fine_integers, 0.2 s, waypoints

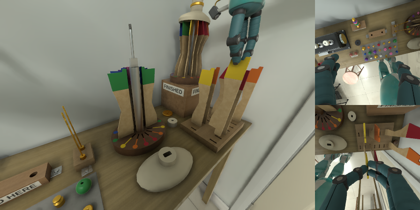R 404 -318 1041, -12 -10 -99, 30 -95 6, 0, tips 0 -8 145, 12 8 146, -12 7 146. L 340 322 1127, 1 0 -100, 0 -100 0, 126, tips 0 75 145, 12 -74 147, -12 -74 147. Base. Head -19 27. Camera 194 -30 1055, 84 -29 -45, -32 -95 0
40367,-31774,104100,30216,4566,-2003,0,0,-773,14476,1152,782,14583,-1151,709,14608,33987,32211,112668,31366,30,165,12610,0,7514,14544,1151,-7407,14654,-1151,-7407,14654,0,0,0,-3303,4712

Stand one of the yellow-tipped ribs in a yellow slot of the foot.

40379,-31797,104174,30212,4560,-2025,40,0,1149,13414,1152,-664,13896,-1151,-719,13885,33999,32201,112652,31366,29,158,12610,0,7514,14544,1151,-7407,14654,-1151,-7407,14654,-5,-12,0,-3288,4692
